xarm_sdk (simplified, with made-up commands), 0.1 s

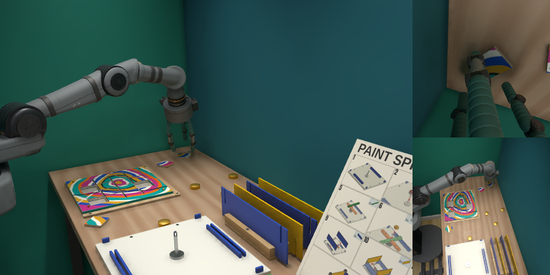R 767 293 47, 22 35 -91, -50 -76 -41, 68. Base. Camera 138 -1195 522, 42 87 -27, 89 -45 -5
arm.set_servo_cartesian([766.7, 293.1, 46.7, -155.8, 0.4, -33.4])
arm.set_gripper_position(450)
base.move(0.0, 0.0, 0.0)

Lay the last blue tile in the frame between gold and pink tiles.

arm.set_servo_cartesian([767.0, 293.1, 46.2, -155.7, 0.4, -33.6])
base.move(0.0, -0.1, 0.0)
